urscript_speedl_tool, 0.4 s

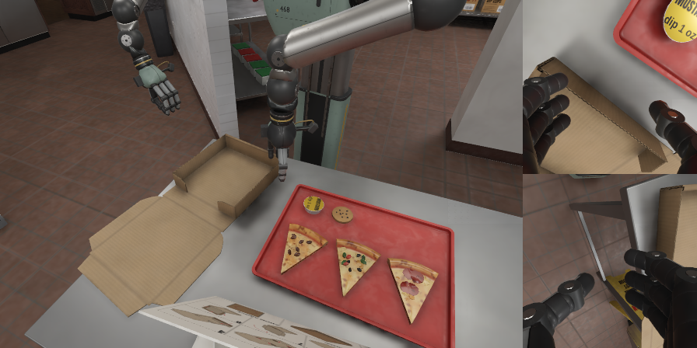R -338 510 915, 34 90 -25, 73 -43 -53, 29, tips 0 -25 145, 23 23 146, 0 22 146, -23 22 147. L 40 546 644, -1 100 0, 5 0 -100, 79, tips 0 49 145, 23 -48 147, 0 -48 147, -23 -48 146. Base. Camera 1526, -2 67 74, 100 3 0

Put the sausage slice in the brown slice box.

speedl(in_tool([0.000, -0.001, 0.000, 0.00, 0.00, 0.00]), a=5) # right
rq_move(194) # right
set_thumb([0.000, 0.000, 0.000]) # right
set_index([0.000, 0.000, 0.000]) # right
set_middle([0.000, 0.000, 0.000]) # right
set_ring([0.000, 0.000, 0.000]) # right
speedl(in_tool([0.036, 0.177, -0.001, -0.01, 0.01, 2.01]), a=5) # left
rq_move(49) # left
set_thumb([0.000, 0.015, 0.000]) # left
set_index([0.000, -0.016, 0.000]) # left
set_middle([0.000, -0.016, 0.000]) # left
set_ring([0.000, -0.017, 0.000]) # left
set_base([0.000, 0.000, 0.000])
